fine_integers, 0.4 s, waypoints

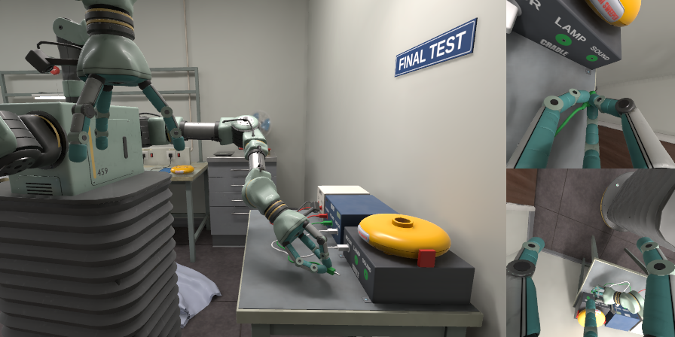R 333 -260 351, 0 0 -100, 0 100 0, 142, tips 0 -82 147, 71 41 147, -71 41 147. L 655 -42 59, 71 -42 -56, 49 -28 83, 3, tips 0 5 144, 11 -4 145, -12 -3 146. Base. Camera 602 -616 386, -19 97 -18, 98 19 -1
33334,-25990,35061,-12,-31385,-13,14210,0,-8183,14668,7070,4081,14674,-7071,4080,14674,65481,-4166,5859,19355,11079,5797,296,0,467,14449,1100,-366,14533,-1173,-325,14568,0,0,0

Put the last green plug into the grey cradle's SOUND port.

33345,-25896,35108,2,-31388,25,14210,0,-8180,14669,7068,4080,14675,-7069,4079,14675,67474,-5009,5659,17160,14899,8007,1353,0,-1005,13538,-1590,714,12710,1519,736,12651,52,-9,0
